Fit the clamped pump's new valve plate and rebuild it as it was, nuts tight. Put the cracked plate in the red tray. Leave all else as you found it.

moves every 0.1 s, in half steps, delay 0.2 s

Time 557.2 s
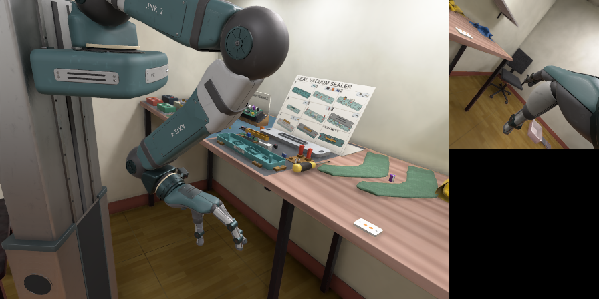C521 R499594366541588477571453448096t515488623i521606624m504606625e507498356

hold
Rm500498500
Ri498500500m500481499
Ri496500500m500456485
Ri495500500m501445462
Rm502458456
Ri498500500m502481468
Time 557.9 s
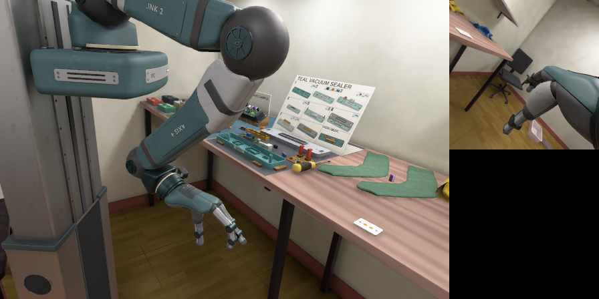C521 R498594366541588477571453448081t515488623i518606624m504562610e507498356

Rm501495486
Rm501499494
Rt500501500i499499500m500500495
R501494490500504500500t500511501i499489501
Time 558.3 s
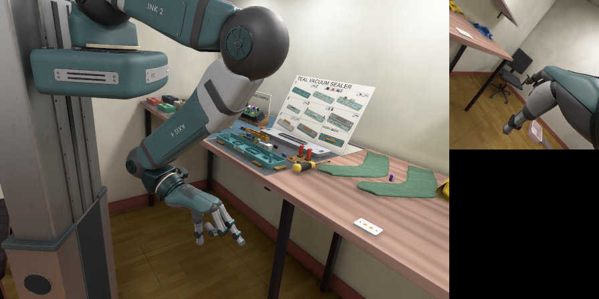C521 R498594366541588477571453448072t515488623i516605624m506543578e507498356

R501486474500508502500t500514501m500500498
R503476454500514504500t500515501i500486501
R502468434502520504500t500513500i500487500
R497460420502524504500t500513500i500487500
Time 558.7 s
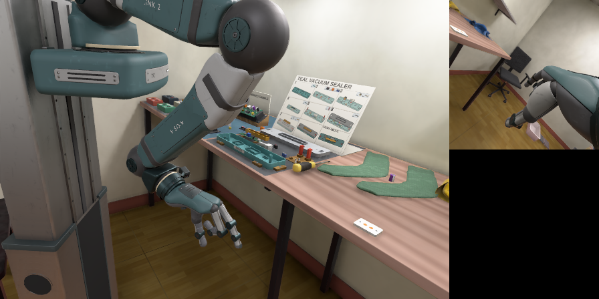C521 R499592363539588475570454445055t515499624i515595625m506543574e506496354

R489456411502526504500t500513500i500489500
R483456409502526504500t500512500i500488500
R477456407502526504500t500510500i500488500
R471458408502526504500t500509500i500490500
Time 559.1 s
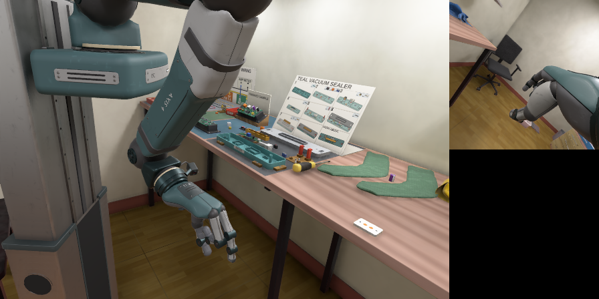C521 R498584346532590471561456433032t515515624i515579625m506543574e498480342

R465458410502524504500t500507500i500495500
R459458411502524504500t500503500i500497500
R453458413502524504500t500499500
R449460417502524504500t500508498i501489498m500500499
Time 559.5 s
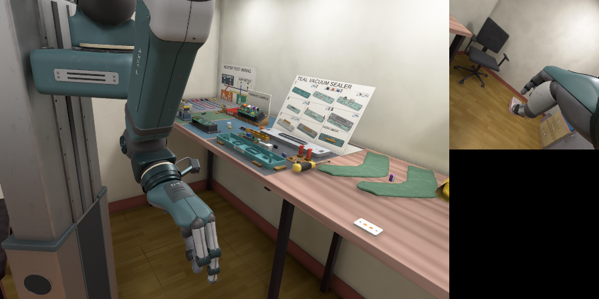C521 R492576327524591467549459423016t515525625i515569625m506543574e485461333

R444462421504524504500t500502500i500498500m500500501
R442464425504522504500t500510498i501492498m500500499
R442464433502520504500t500498501i500505501m500500501
R449472445502516502500
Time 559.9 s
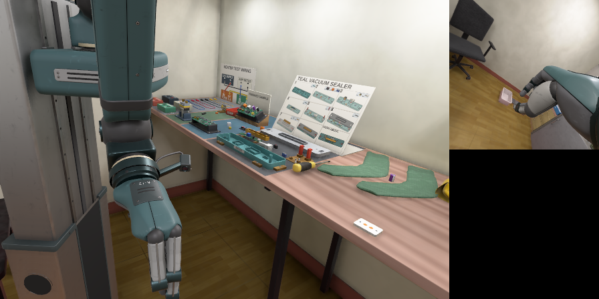C521 R481567310516593466536462414010t515529624i516563625m506543574e470446331

R460478460502514502500i499506501
R475488477
R489494489
Rt500499500
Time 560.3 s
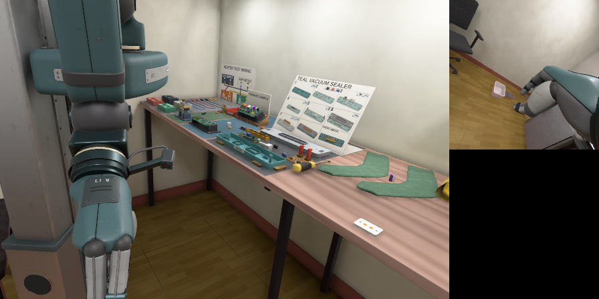C521 R472562299511593466527464410013t515527625i515567625m507543574e459436332

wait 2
B500500501
B500500505
B501500510
B501500516
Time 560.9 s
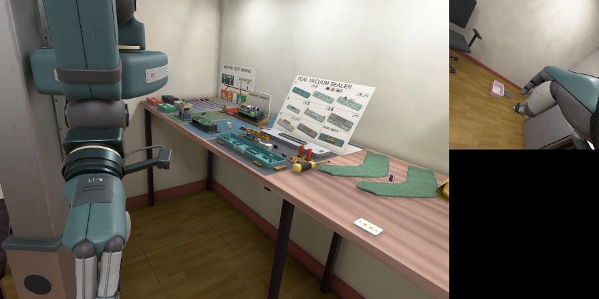C521 R471562299510593466526464410014t515527625i515567625m507543575e458435332

B502500520
B502500525
B502500530
B502500535
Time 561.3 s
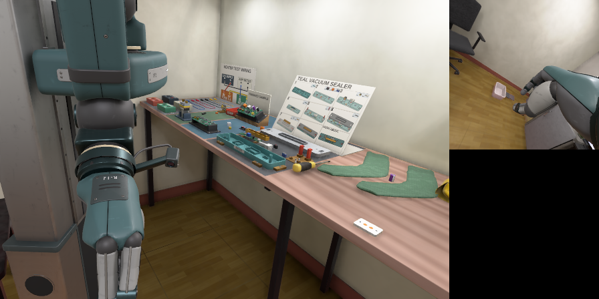C521 R477562301512593466531464412014t515527625i515567625m507543575e462435334

R500500502 B503500540
B504500544
B504500548
R502500500 B504500552
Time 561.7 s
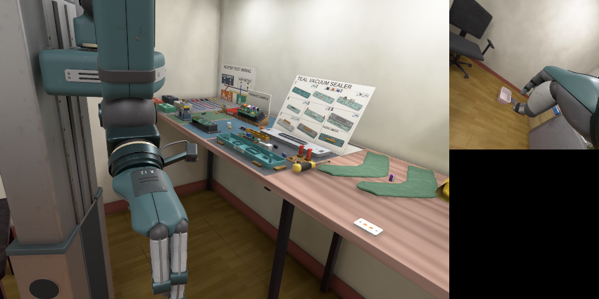C521 R488562308515593467540464416014t515527625i515567625m507543575e471435339

B504500556
B504500561
B504500565
B505500568
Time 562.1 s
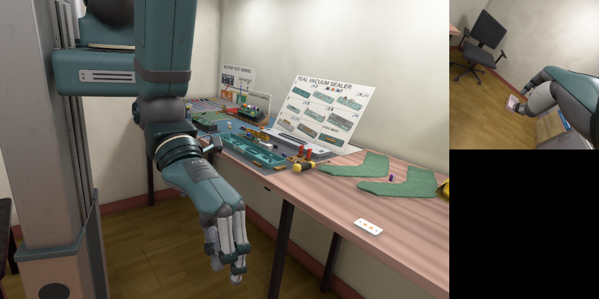C521 R502562318519593470551464422014t515527625i515567625m507543575e479435345

B506500571
B506500574
B506500577
B506500579
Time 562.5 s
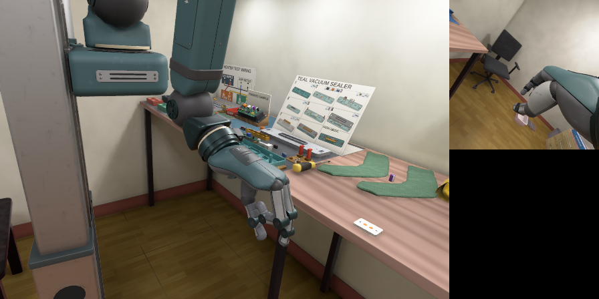C521 R519562335525593474565464433014t515527625i515567625m507543575e491435358

B506501582
B506501584
R500500502 B506501586
B506501587
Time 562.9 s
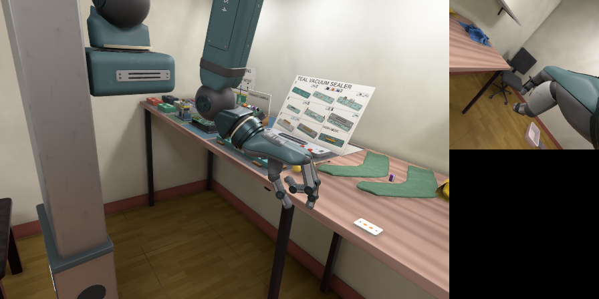C521 R535562362531593481580464452014t515527625i515567625m507543575e504435380

B507501588
B507501590
B507501590
B507501590
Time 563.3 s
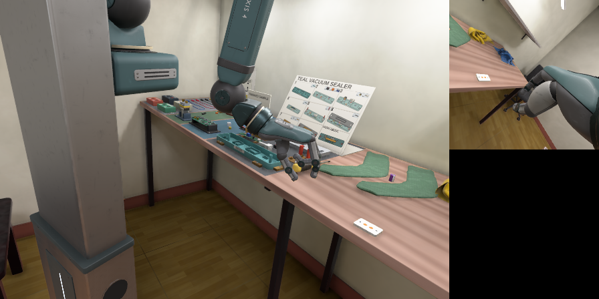C521 R544562389534593489589464471014t515527625i515567625m507543575e509435396

B507501590
B506501590
B506501590
B507501589
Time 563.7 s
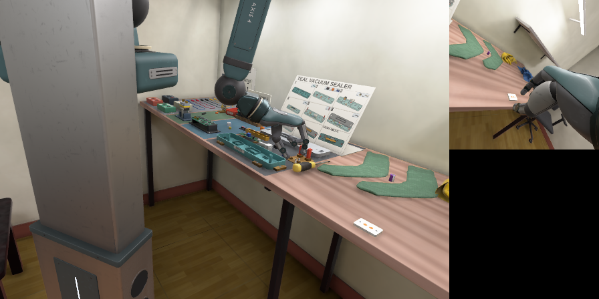C521 R546562425536593499593464498014t515527625i515567625m507543575e510435425

B507501588
B506501586
B506501584
B506501583
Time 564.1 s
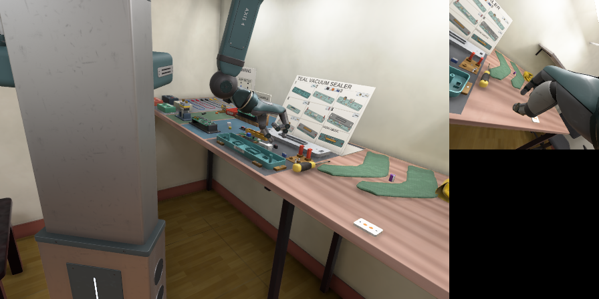C521 R538562457535593508591464522014t515527625i515567625m507543575e504435447

B506501581
B505501578
B505501575
B505501573
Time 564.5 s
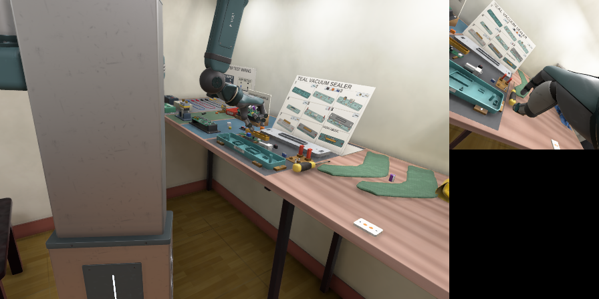C521 R524562483532593517583464543014t515527625i515567625m507543575e494435465

B505501570
B505501566
B505501562
B504501559
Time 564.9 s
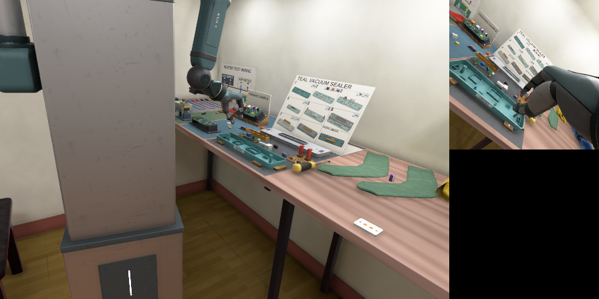C521 R510562501528593522573464558014t515527625i515567625m507543575e484435476

B504501555
B503501551
R502500500 B503501547
B503501543
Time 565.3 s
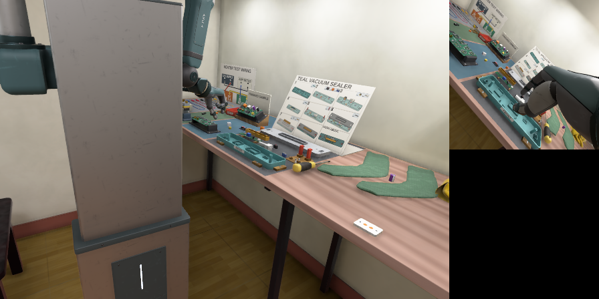C521 R493562515524593527562464570014t515527625i515567625m507543575e472435486

B503501538
B502501532
B501501528
B501501524
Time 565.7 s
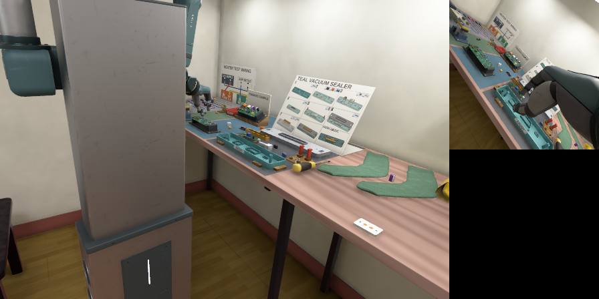C521 R480562523520593529553464577014t515527625i515567625m507543575e463435492

B501501519
B501501514
R500500500 B501501508
hold
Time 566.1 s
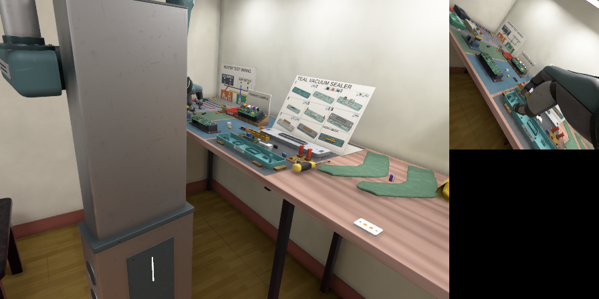C521 R472562527518593531547464581014t515527625i515567625m507543575e457435494

hold
hold
B502500500
B506500498
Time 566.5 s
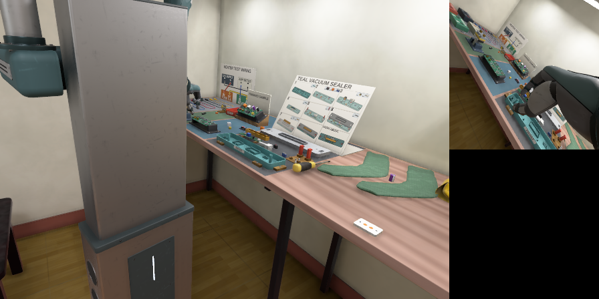C521 R470562527518593531546464581014t515527625i515567625m507543575e456435495

B512500494
B520500489
B527499483
B533499478
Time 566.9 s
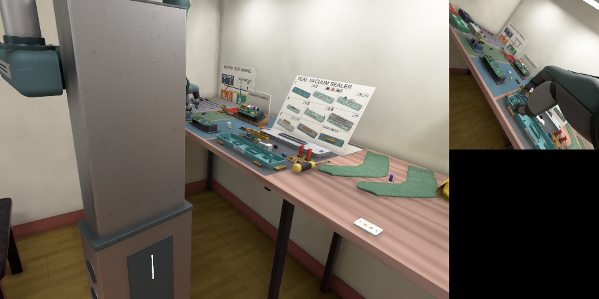C521 R468562529518593531546464581014t515527625i515567625m507543575e454435497

B539499475
R502500500 B545498474
B551498471
B556497471
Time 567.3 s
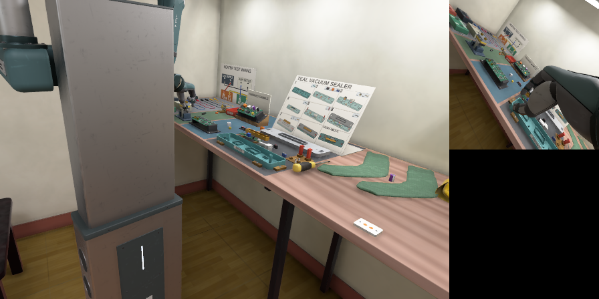C521 R463562537519593531549464580014t515527625i515567625m507543575e448435505

B560497470
B564497469
B567497470
B571496469
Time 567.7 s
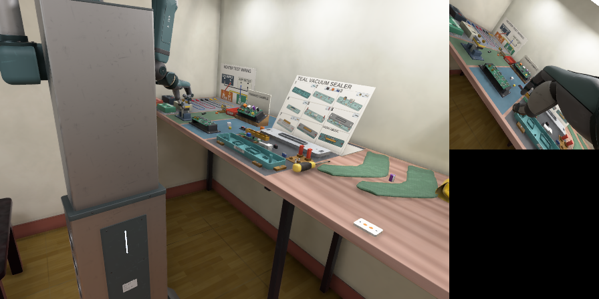C521 R457562551521593529555464576014t515527625i515567625m507543575e439435521

B573496468
B575496470
B575497471
B576497471
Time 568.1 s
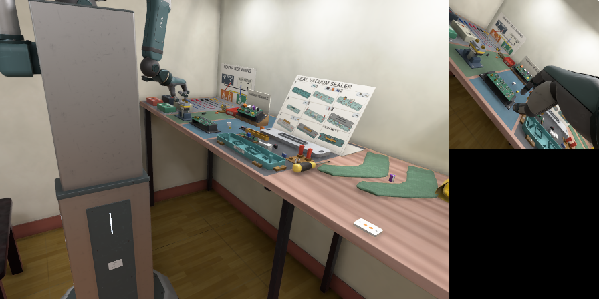C521 R449562573524593526563464569014t515527625i515567625m507543575e427435547

B575497470
B575497469
B574497470
B571497471
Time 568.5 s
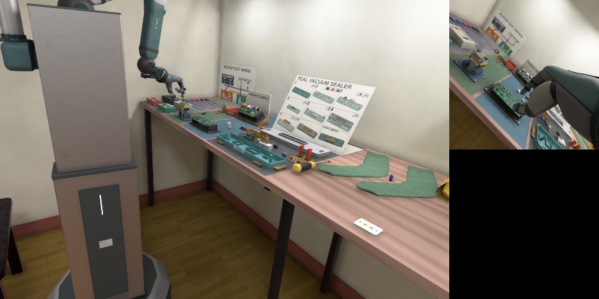C521 R444562592526593524568464564014t515527625i515567625m507543575e420435565

B568497473
B565498475
B561498477
B557498477
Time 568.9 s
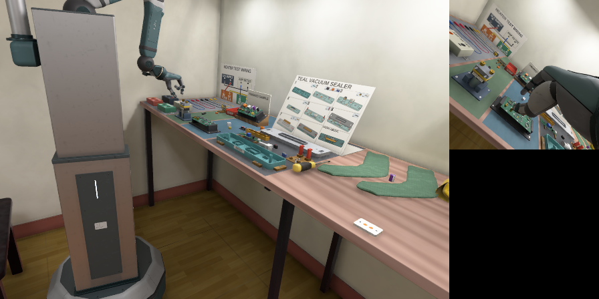C521 R440562613528593522574464558014t515527625i515567625m507543575e414435588

B552498479
B546498482
B541499485
R500500498 B535499489
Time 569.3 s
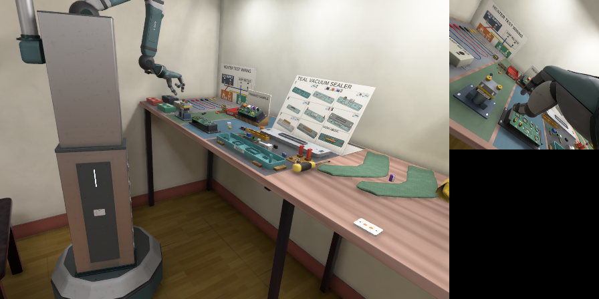C521 R438562632530593519578464551014t515527625i515567625m507543575e410435611

B528499492
B521499494
B515499497
B508500499
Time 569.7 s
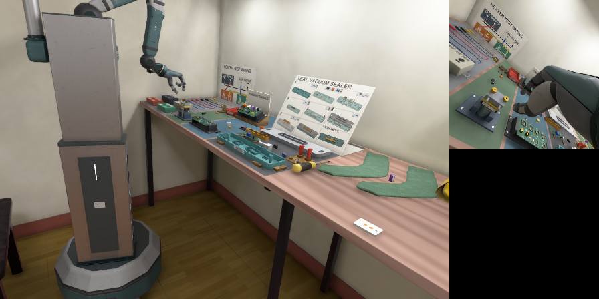C521 R437562641531593518580464548014t515527625i515567625m507543575e409435619

hold
hold
hold
hold
